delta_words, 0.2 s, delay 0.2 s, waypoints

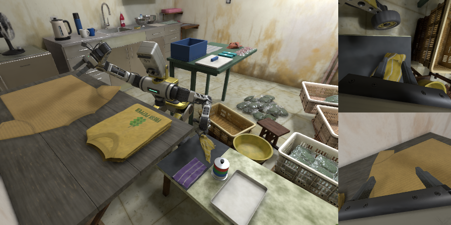R -544 363 978, -75 46 -47, -54 -1 84, 110. L 249 942 1061, 8 92 37, 84 -26 47, 38. Base. Camera 1003, -1 56 83, 100 2 0

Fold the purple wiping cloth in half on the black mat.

R up 1 L left 54 up 2 near 61 tipnear 3 cw 30 tipleft 3 open 4 B500500500
